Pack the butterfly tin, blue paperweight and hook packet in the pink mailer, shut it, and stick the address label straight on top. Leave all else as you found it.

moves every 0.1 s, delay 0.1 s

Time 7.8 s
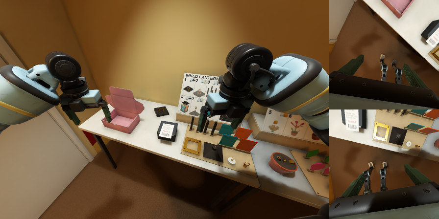C538 R545570315500600500599500511110e609548295 L429576329500600500599500512110e382552277

B535540478
B534540478
B534540478
B533539478
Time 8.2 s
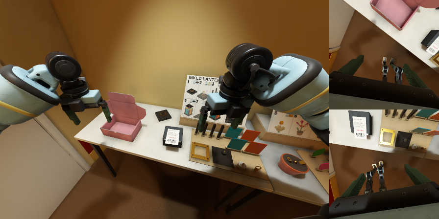C538 R545570315500600500599500511110e609548294 L429576329500600500599500512110e382552277

B533539479
B533538479
B533538479
B532537479
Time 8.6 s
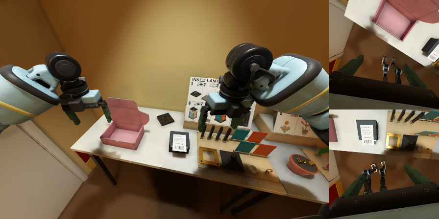C538 R545570315500600500599500511110e609548295 L429576329500600500599500512110e382552277

B531536480
B530536480
B529535481
B529534481
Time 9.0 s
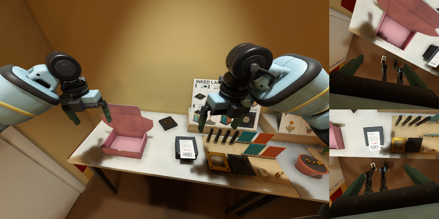C538 R545570315500600500599500511110e611548294 L429576329500600500599500512110e384552275

B529534482
B528533482
B527532482
B526530483
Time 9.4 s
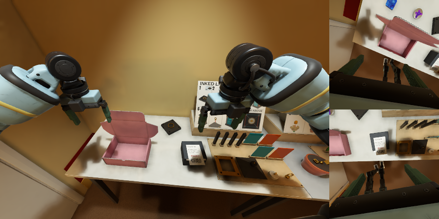C538 R545570315500600500599500511110e611548294 L429576329500600500599500512110e384552274

B525529484
B524529484
B524528484
B523527485
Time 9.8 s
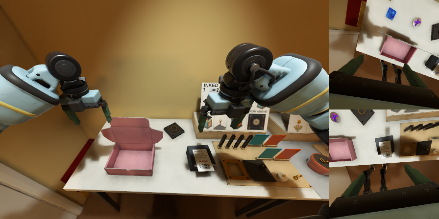C538 R545570315500600500599500511110e610548294 L429576329500600500599500512110e382552276

B521526486
B520525487
B520523487
B519521488
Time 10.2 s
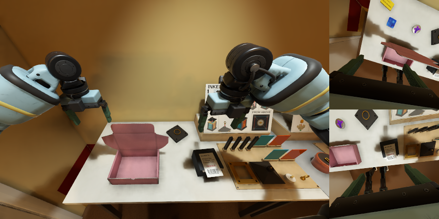C538 R545570315500600500599500511110e610548294 L429576329500600500599500512110e383552276

B517520489
L501500500 B516520490
B515519490
B514517490
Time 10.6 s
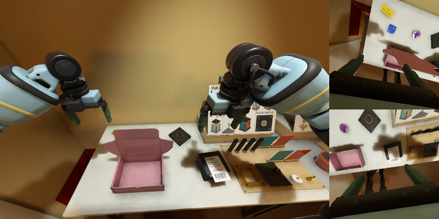C538 R545570315500600500599500511110e610548294 L429576329500600500599500512110e383552276

B513515491
B512514492
B511513493
B509512494
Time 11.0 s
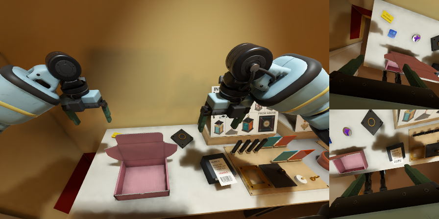C538 R545570315500600500599500511110e610548294 L429576329500600500599500512110e383552275

B508510495
B507508496
B506507496
B505506497
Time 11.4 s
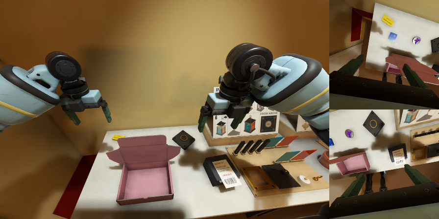C538 R545570315500600500599500511110e611548294 L429576329500600500599500512110e384552275

B504504498
B502502499
hold
hold
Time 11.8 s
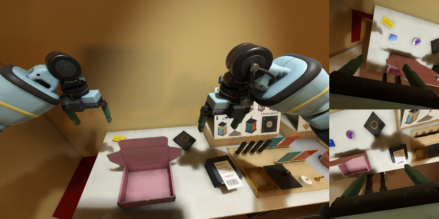C538 R545570315501600500599500511110e611548294 L429576329500600500599500512110e384552274

hold
hold
hold
hold
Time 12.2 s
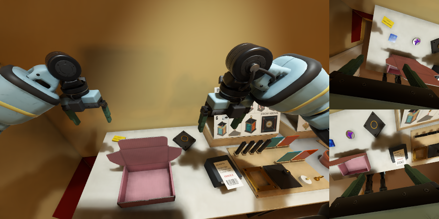C538 R545570315500600500599500511110e611548294 L429576329500600500599500512110e384552275

hold
R473497486493506514500e498501501
R446492473485513527500e496507502
R438483467480517531500e494512503
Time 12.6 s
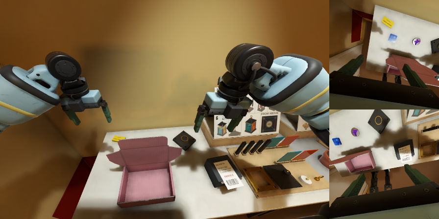C538 R534569310481598491598519502110e610550295 L429576329500600500599500512110e384552275

R442475466477517529500e494515503
R448468467473517527500e494515503
R453462470471517525500
R460457474469516522500
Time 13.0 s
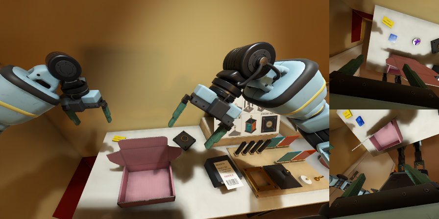C538 R511556296441574470580549465110e607555296 L429576329500600500599500512110e384552275

R465452477467516520500
R470450482465515518500
R475448487463513517500
R480448494462512516500e497508500
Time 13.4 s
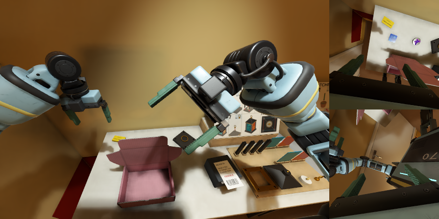C538 R498535289417536458555539426110e604560297 L429576329500600500599500512110e384552275

R484449499462511514500
R489450504462510512500
R492452509461509511500
R495456515460508510500
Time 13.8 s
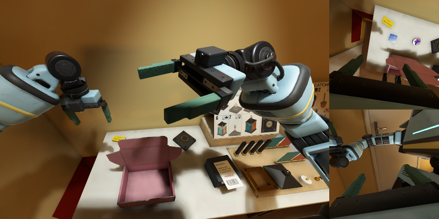C538 R492514290407497463537500407110e604561297 L429576329500600500599500512110e384552275

R497459520460507510500
R500463525460506510500
R501468528460505509500
R503474531460505508500
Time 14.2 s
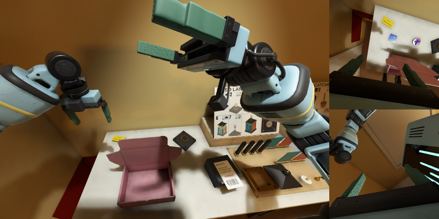C538 R492498300407467482533452419110e605559296 L429576329500600500599500512110e384552275

R505479533460505508500
R506486536460504508500
R506492537460503508500
R507498538460504508500
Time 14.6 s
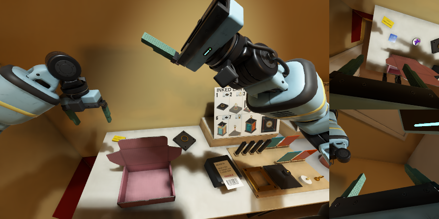C538 R494492315412454512537418457110e610552295 L429576329500600500599500512110e384552275

R507504538460504508500
R508511537461504508500
R508517535461505507500
R509522533461505507500
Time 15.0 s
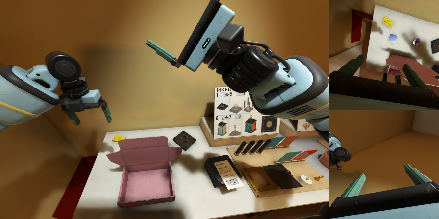C538 R498496331419460544547412507110e612546293 L429576329500600500599500512110e384552275

R510527531460506507500
R510534527461506507500
R510538523461507506500
R511543518461509506500
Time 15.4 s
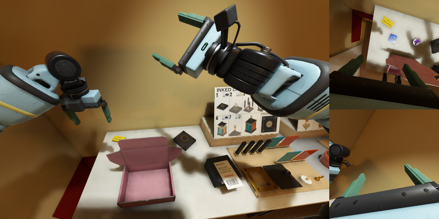C538 R503510343428485568559435548110e613543292 L429576329500600500599500512110e384552275

R513546513461510505500
R515550507461511504500e500495499
R517551501462513503500e501494499
R519552494462514501500e501494499
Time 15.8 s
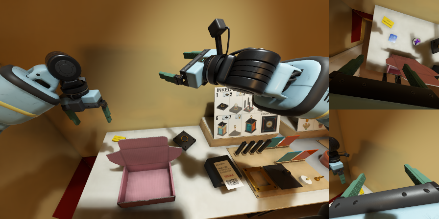C538 R508528346439518577571469564110e613543292 L429576329500600500599500512110e384552275

R521554488462515500500
R525552481463517498500
R529552475464519495500
R533547469466520492500
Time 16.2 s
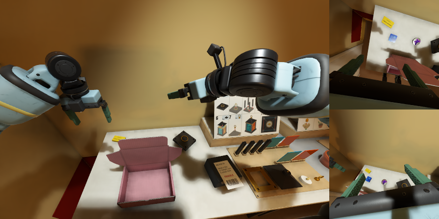C538 R520553338460564566587505548110e614542292 L429576329500600500599500512110e384552275

R537543463467521489500e501493499
R542536458469522485500e501490499
R543528459473520484500
R528515474483513489500
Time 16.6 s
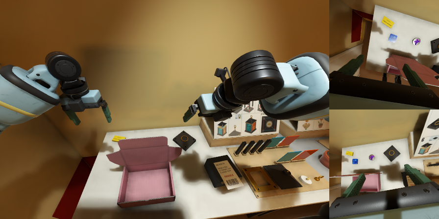C538 R537569321491592538599503516110e615539291 L429576329500600500599500512110e384552275

R510505490
hold
hold
hold
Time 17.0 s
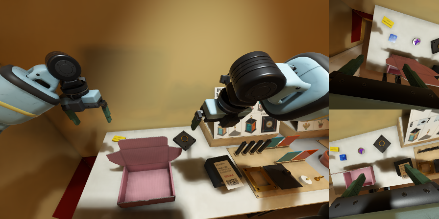C538 R539570318496594532599500512110e615539291 L429576329500600500599500512110e384552275

hold
R487515510499493499482 L505520505501501500478e498499498
R473531519498485499500 L509540511502502500500e498499498
R467540524498482499500 L509550514501503500500e501507500
R468538524498482499500 L509548514502503500500e505515502
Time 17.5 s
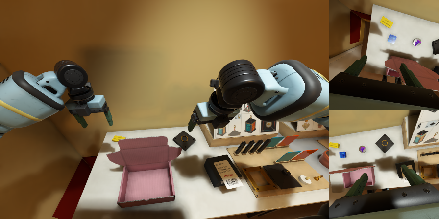C538 R532579324493595530597499525092e609544296 L431587332500600502599500510088e384553275

R468538522498482499500 L511548512502503500500e507521503
R468537521499483499500 L511547512502503500500e509521504
R468538522499483499500 L510549512502503500500
R468536523499482499500 L510547513503503500500
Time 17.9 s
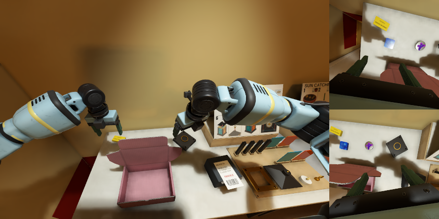C538 R519595333488596524587498549092e597552302 L436607338500600504600500505088e388562276

R468538522499482499500 L510547512503503500500
R467538522499482500500 L510548512502503500500
R468538523498482500500e466515508 L509546511502502500500
R468538523498482499500e462514507 L507544509502502500500
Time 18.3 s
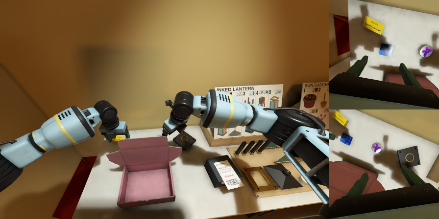C538 R505612343484597518571498571092e583559306 L440628343500600507600500501088e394571278

R468538522499482499500e459515504 L504541505
R468538522499483500500e456517502 L501535502
R471538520499484500500e456517499 L500520500
R475541517499486499500e456518496
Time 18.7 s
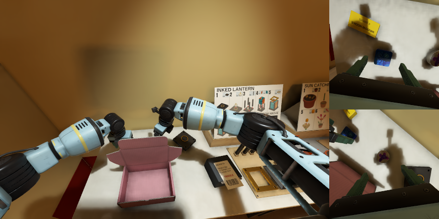C538 R492628352482598510550500586092e564567307 L441644345500600508600500500088e398578278

R485538511500491500500e468517494
R494536505
R499522503
hold
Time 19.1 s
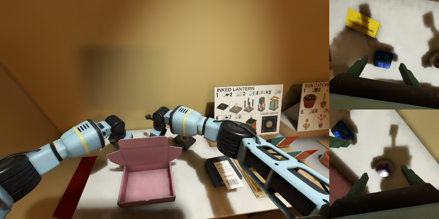C538 R487644356482598507540501592092e554573304 L442645345500600508600500500088e398578278

R500500500 L500500500
hold
R500503500 L500502500
R501513499 L500512501
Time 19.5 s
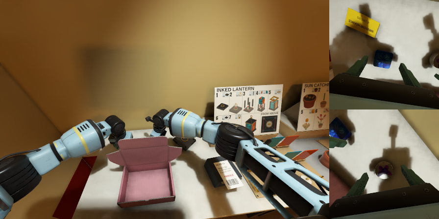C538 R487645356482598508540500591092e554573304 L442645345500600508600500500088e398578278

R501523497 L500521502
R501522497 L499521502
R500514499 L499513501
L500506500
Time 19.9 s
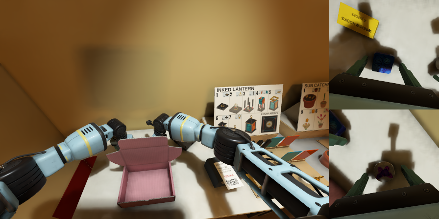C538 R487653355482598508540500591092e553578302 L441652346500600508600500500088e401581277

R500502500
hold
R500501500500500500460 L501502500500500500460
R500500500500500500460 L501502500500500500460
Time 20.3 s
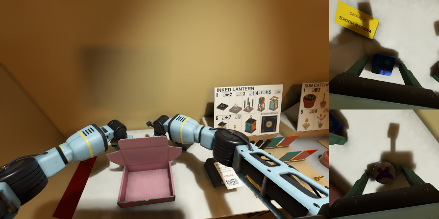C538 R487654355482598508540500591092e553578303 L441653346500600508600500500088e401581278

R500500500500500500460 L500502500500500500460
R500500500500500500460 L499502500500500500460
R500500500500500500460 L499502500500500500460
R500500501500500500490 L500502500500500500490
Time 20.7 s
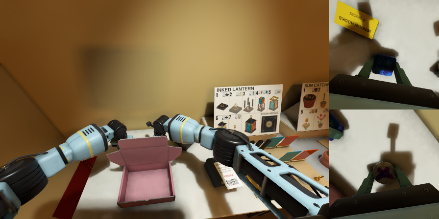C538 R487654355482598508540500591056e553578303 L441652346500600508600500500053e401581278

R500497501500500500490 L500499500500500500490
R500484500500500500490 L500486500500500500490
R500469500 L500470500
R500461500e512479509 L500460500
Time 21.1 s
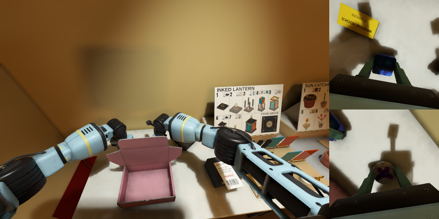C538 R487647355482598508540500591056e556575304 L442646346500600508600500500053e399579278

R501461499e510478508 L500461499
R501462500 L500461501
R500464500 L500463501
R500478499 L500479500
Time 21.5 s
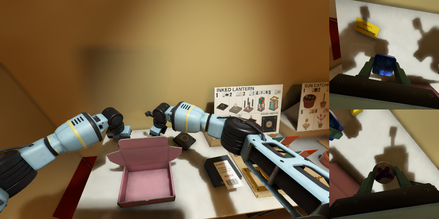C538 R487632355482598508541500591056e559568306 L442631346500600508600500500053e397573279

L500493500
hold
R500500501
hold
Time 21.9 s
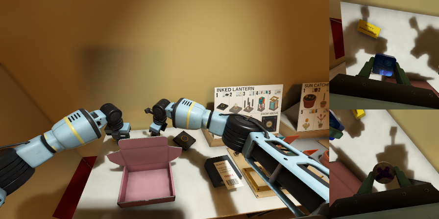C538 R487629355482598508541500591056e560566307 L441628346500600508600500500053e396571279

hold
R522499496500506500500
R545498492500511500500
R556497490500513500500e559497495
R555497489500513500500e555495492
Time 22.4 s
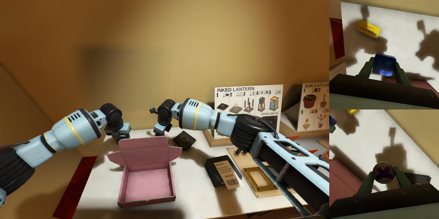C538 R497628354482598510548500588056e571566306 L442628346500600508600500500053e396571279

R554497489499513499500
R554498487499513499500
R550498480500514500500
R544498471500514500500
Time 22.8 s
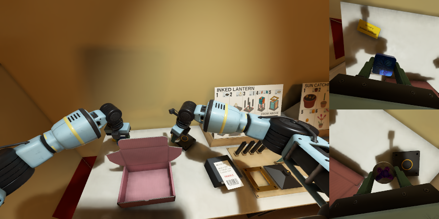C538 R522626347485598514566499575056e599564299 L442628346500600508600500500053e396571279

R532499460499514500500
R520500452499514500500e530497481
R509500447499513499500
R500500447499513499500
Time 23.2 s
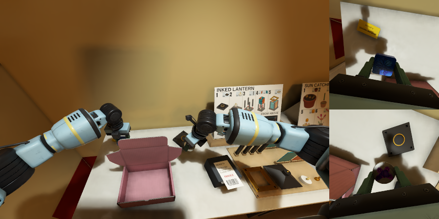C538 R534626332488598516579500562056e610564292 L441628346500600508600500500053e396571279

R491501447500513500500
R482501450500513500500
R472501456499514500500
R463501464499514500500e460515521
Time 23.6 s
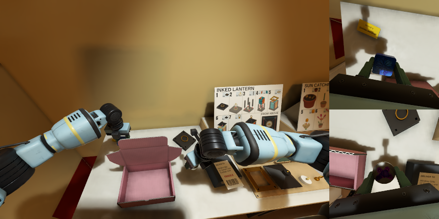C538 R529626307492598518590500543056e608569292 L441628346500600508600500500053e396571279

R455501475500514500500
R450501486500513500500
R447502492499513500500
R448504494500512500500
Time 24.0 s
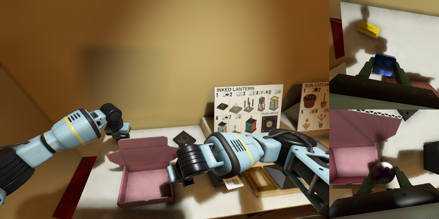C538 R509627298496598519597500524056e584576301 L441628346500600508600500500053e396571279

R458514496500509501500e453513503
R471524498500507501500e470513498
R486533499e486516494
R496537499e497517492
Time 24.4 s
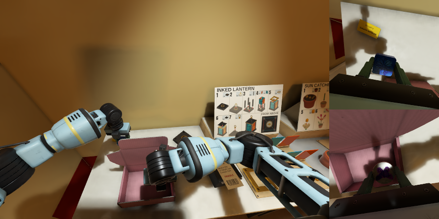C538 R493634296498598519599500510056e569583301 L442628346500600508600500500053e396571279

R500538500e502516491
R500536501e501515491
R500527500e501511493
R500516500e500507496
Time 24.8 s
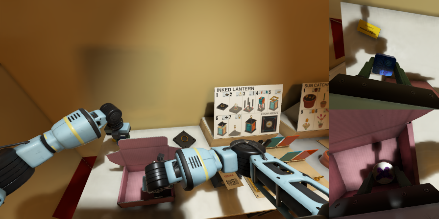C538 R492649296498598520599500511056e569588298 L441628346500600508600500500053e396571279

R501507500e500502499
R501503500500500500515
hold
R500500500
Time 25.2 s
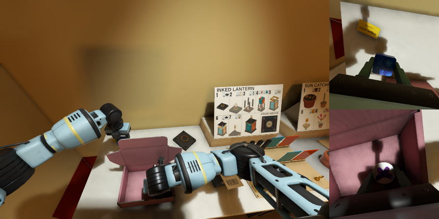C538 R493653296498598520599500511069e569589297 L442628346500600508600500500053e396571279

hold
hold
hold
R500481500 L487498483500499500500
R500463500 L475497465
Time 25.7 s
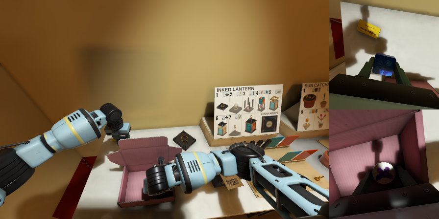C538 R493652296498598519599500511071e569589297 L441628345500600508600500500053e396571279

R500454500 L468497457500499500500
R501456499500499499460e499480510 L469497457499499500500e461495466
R505460501500495500500e504478510 L470497458499498500500e464492464
R509464503501490500500e511478509 L471497458
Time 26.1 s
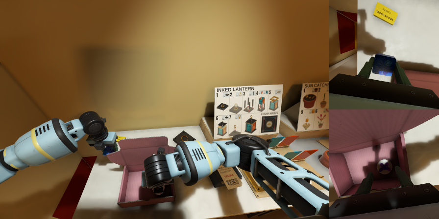C538 R493631297497598520599500514046e570580302 L426626326500600509600500502053e376570262

R515471504501482501500e522479506 L476498455499499500500
R519475505501475501500 L485497453499498500500
R522478506501472501500 L504498455500498500500
R522479506501472501500 L522499459500498500500
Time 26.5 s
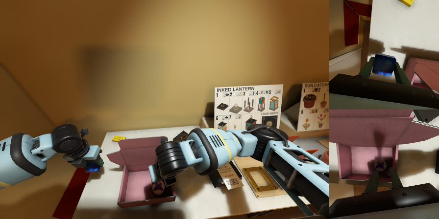C538 R500621298490598519591501541031e578573303 L420626309499600508600500505053e367568250

R521480507501472501500 L535500464
R520481508501472501500 L541500470499499500500
R519482509501472502500 L545501479499499500500e518512524
R517483511501472502500 L548501488499498500500
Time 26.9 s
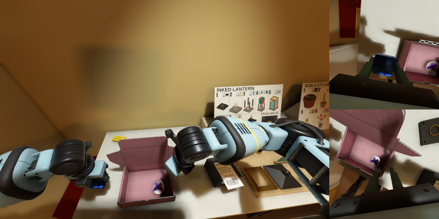C538 R509612301481597515567502574031e593565301 L435626294499600508600500507053e368571249

R515484516501472501500 L550501497
R513485520501472501500e519484493 L551502502500499499500
R510486524502471502500 L551503506500499499500
R508487526502471502500 L548505507500498500500
